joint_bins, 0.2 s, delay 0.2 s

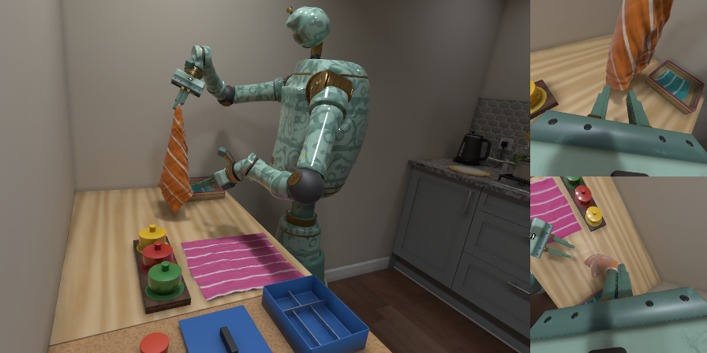R joints 77 20 -56 100 103 -113 9, 508 -17 425, 34 37 -86, 92 4 38, 2. L joints 21 42 -68 122 -3 -54 75, 398 69 170, 75 -45 -47, -51 -86 1, 30. Torso joints 451. Base. Camera 352 1169 537, -15 -95 -28, -99 13 10

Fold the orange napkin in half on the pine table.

129 127 128 127 130 125 112 0 130 131 127 128 128 134 126 69 128 128 128 128
